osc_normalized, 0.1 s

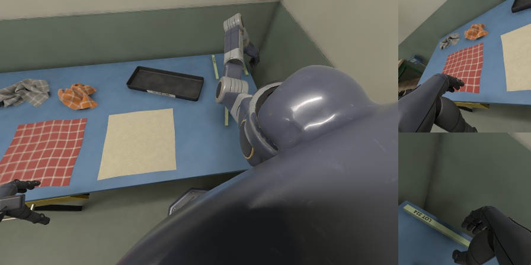R 466 -685 918, 10 -7 -99, -54 -84 0, 49, tips 15 15 125, 21 78 125, 4 80 125, -12 78 122, -27 80 109. L 383 279 999, 0 0 -100, -100 0 0, 96, tips 15 12 123, 21 -106 124, 4 -106 125, -13 -107 122, -28 -104 102. Base. Head -40 62. Camera 82 -41 1452, 36 -30 -88, -64 -77 0

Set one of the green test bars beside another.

[0.016, -0.038, -0.026, -0.003, -0.003, -0.014, 0.13, 0.000, 0.000, 0.000, 0.000, -0.007, 0.000, 0.000, -0.010, 0.000, 0.000, -0.007, 0.000, 0.000, -0.009, 0.000, 0.000, 0.000, 0.000, 0.000, 0.000, 0.000, -1.00, 0.000, 0.000, 0.000, 0.000, 0.000, 0.000, 0.000, 0.000, 0.000, 0.000, 0.000, 0.000, 0.000, 0.000, 0.000, 0.000, 0.000, 0.000, 0.000, 0.000]
